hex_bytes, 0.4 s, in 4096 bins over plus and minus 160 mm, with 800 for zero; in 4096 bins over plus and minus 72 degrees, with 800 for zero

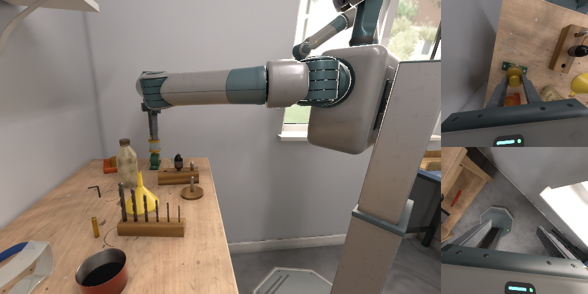R 396 83 1073, 0 100 0, 74 0 67, 128. L -314 253 927, 0 100 0, 52 0 -85, 40. Base. Camera 407, 1 30 95, 100 -4 0

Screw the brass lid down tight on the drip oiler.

8008008008008008000008048038098017FC2E3AF9800800800
